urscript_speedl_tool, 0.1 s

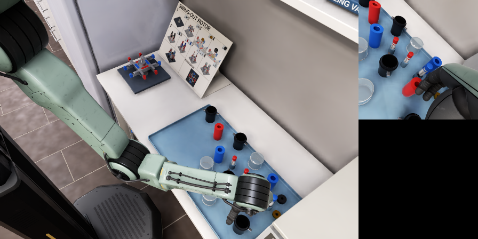R 180 821 287, -21 96 -19, 70 28 66, 92, tips 19 1 149, 31 111 150, 8 111 150, -14 49 79. Base. Camera 949, -1 79 62, 100 2 0

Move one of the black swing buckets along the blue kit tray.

speedl(in_tool([-0.076, -0.012, 0.035, 0.00, 0.04, 0.07]), a=5)
rq_move(52)
set_thumb([0.000, 0.000, 0.000])
set_index([0.000, 0.000, 0.000])
set_middle([0.000, 0.000, 0.000])
set_ring([0.000, 0.000, 0.000])
set_base([0.000, 0.000, 0.00])
